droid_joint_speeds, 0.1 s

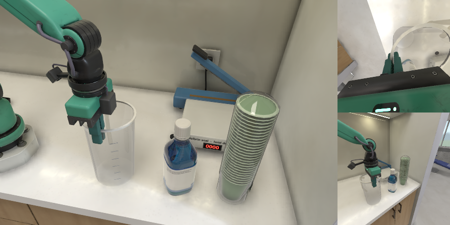R joints 10 3 117 59 -10, 350 -64 187, 0 0 -100, 0 100 0, 4. Camera 566 -431 553, -13 79 -59, 98 18 3

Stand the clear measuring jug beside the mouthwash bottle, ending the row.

[0.00, 0.01, 0.00, -0.01, 0.00, 1.00]
